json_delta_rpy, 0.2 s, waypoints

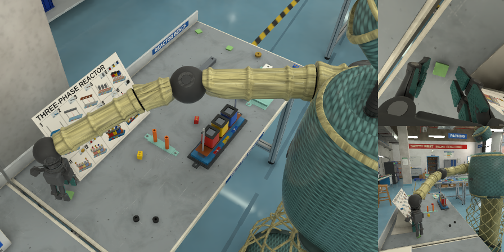R 865 314 46, 0 0 -100, 28 -96 0, 52. Base. Camera 153 737 1253, 29 -57 -77, -89 -46 0

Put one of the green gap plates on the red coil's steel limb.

{"arm": {"position": {"x": -0.7, "y": -0.5, "z": -7.3}}}
